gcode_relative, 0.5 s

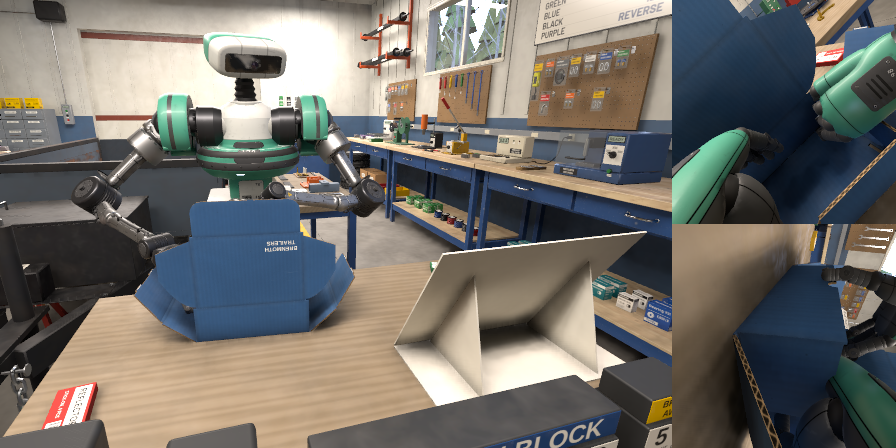R 510 -120 839, 84 3 -54, 2 100 8, 0, tips 19 38 107, 19 51 109, 7 45 62, -11 43 56, -22 42 51. L 448 -2 877, 16 -5 -99, -95 28 -17, 96, tips 16 8 123, 21 -106 124, 4 -106 125, -12 -107 122, -28 -103 103. Base. Camera 1259 -1 1252, -93 22 -29, 23 97 0

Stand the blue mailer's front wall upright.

T1 G91 G1 X-0.8 Y0.1 Z-2.4 A0.7 B7.3 C0.3 S0.2
T2 G91 G1 X5.2 Y-1.1 Z1.7 A-0.1 B-0.3 C-0.5 S96.0
